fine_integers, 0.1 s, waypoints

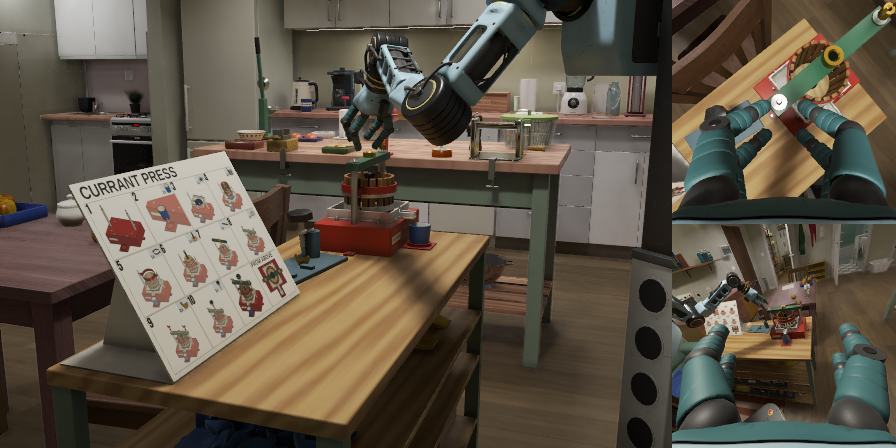R 306 -287 455, 51 84 -20, 81 -54 -23, 112, tips 19 -66 131, 19 66 131, -19 66 131, -19 -66 131. L 501 337 264, 49 0 -87, 6 -100 3, 27, tips 19 22 131, 19 -22 131, -19 -22 131, -19 22 131. Base. Camera -928 1065 424, 89 -41 -21, -42 -91 0
30635,-28677,45514,-18328,-7670,-13091,11170,1858,-6588,13114,1857,6570,13121,-1857,6570,13121,-1857,-6572,13120,50118,33654,26393,30204,1068,7951,2712,1858,2156,13127,1857,-2176,13118,-1857,-2174,13107,-1857,2196,13104,0,0,0

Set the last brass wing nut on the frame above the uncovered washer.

30704,-28754,45512,-18317,-7698,-13113,11170,1858,-6583,13116,1857,6567,13123,-1857,6567,13123,-1857,-6567,13123,44753,40916,20976,30838,4681,5397,2672,1858,2162,13124,1857,-2144,13105,-1857,-2188,13109,-1857,2206,13098,-79,45,-4
